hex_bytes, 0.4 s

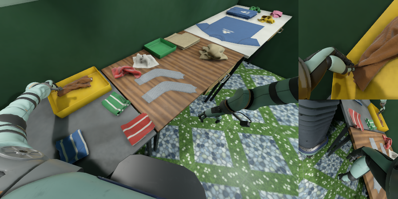R 297 528 236, 23 97 -6, -94 24 25, 53, tips 13 7 104, 18 72 106, 3 72 105. L -657 556 503, -17 94 28, 50 33 -80, 0, tips 13 -31 105, 18 -41 105, 4 -39 105. Base. Head 14 49. Camera 1381, -2 81 58, 100 2 0

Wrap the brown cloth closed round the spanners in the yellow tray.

80080080080080080057A8008008008008008008008008007E77D488183F811843FFF800800800800800800800800800800800800800800
